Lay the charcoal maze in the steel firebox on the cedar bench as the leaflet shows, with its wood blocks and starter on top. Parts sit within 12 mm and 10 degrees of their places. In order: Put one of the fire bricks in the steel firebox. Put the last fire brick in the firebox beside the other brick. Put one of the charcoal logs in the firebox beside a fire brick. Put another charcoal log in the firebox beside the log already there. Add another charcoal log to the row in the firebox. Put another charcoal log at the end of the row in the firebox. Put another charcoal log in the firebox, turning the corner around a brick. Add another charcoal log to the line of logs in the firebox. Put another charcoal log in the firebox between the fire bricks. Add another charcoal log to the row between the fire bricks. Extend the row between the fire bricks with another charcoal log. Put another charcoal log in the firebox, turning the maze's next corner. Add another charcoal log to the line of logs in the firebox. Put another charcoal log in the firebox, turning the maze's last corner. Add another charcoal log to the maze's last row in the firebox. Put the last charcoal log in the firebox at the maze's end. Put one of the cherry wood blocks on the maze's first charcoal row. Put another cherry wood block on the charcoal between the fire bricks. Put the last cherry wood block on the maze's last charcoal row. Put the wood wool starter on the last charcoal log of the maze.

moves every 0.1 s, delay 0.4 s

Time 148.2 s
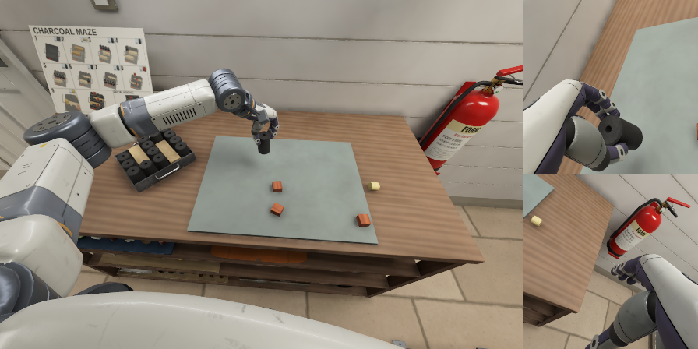C552 R642583283500600500520500598096t515488623i521606624m504606625r487607622l472604602e627585196 L498611377500600501427501432033t515480624i524432625m506431625r490457556l478458551e409568323 E512552

L443500502
L443499503
L443499503
L442500503
L443500503
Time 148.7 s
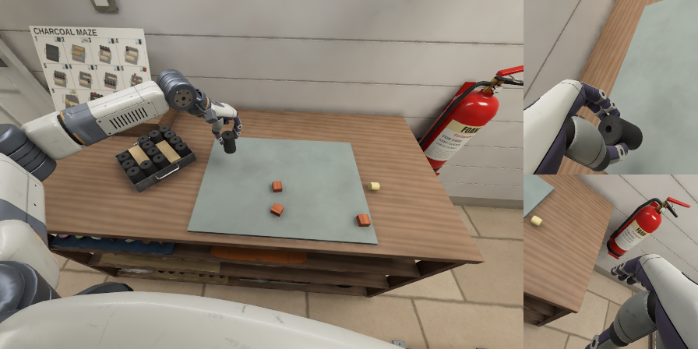C552 R642584283500600500520500598096t515488623i521606624m504606625r487607622l472604602e627585196 L469611378500600501427501432033t515480624i524432625m506431625r490457556l478458551e389565311 E512552

L442500503
L443500503
L443500502
L443500502
L443500502e492493488
